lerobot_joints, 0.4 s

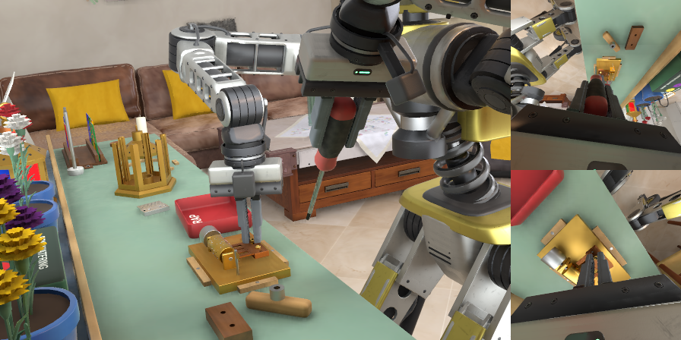R joints 99 18 -106 111 -86 75 -151, 350 -19 39, 0 0 -100, -88 47 0, 8. L joints 137 77 -113 119 -47 83 120, 328 225 241, 0 -53 -85, 97 -21 13, 29. Torso joints 326. Base. Camera 648 797 388, -35 -90 -27, -92 38 -9
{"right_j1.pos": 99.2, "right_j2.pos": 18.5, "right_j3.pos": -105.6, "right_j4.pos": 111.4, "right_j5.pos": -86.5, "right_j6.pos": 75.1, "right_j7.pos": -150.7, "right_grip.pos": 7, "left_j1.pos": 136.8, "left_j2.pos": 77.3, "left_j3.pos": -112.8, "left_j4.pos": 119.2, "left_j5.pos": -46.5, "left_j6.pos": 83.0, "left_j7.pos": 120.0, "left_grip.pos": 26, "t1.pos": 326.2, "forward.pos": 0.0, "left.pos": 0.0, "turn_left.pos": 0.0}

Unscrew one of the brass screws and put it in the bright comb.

{"right_j1.pos": 99.4, "right_j2.pos": 18.5, "right_j3.pos": -105.3, "right_j4.pos": 111.5, "right_j5.pos": -86.2, "right_j6.pos": 75.4, "right_j7.pos": -153.3, "right_grip.pos": 6, "left_j1.pos": 136.8, "left_j2.pos": 77.3, "left_j3.pos": -112.7, "left_j4.pos": 119.2, "left_j5.pos": -46.5, "left_j6.pos": 83.1, "left_j7.pos": 120.0, "left_grip.pos": 17, "t1.pos": 326.2, "forward.pos": -0.2, "left.pos": 0.0, "turn_left.pos": 0.0}
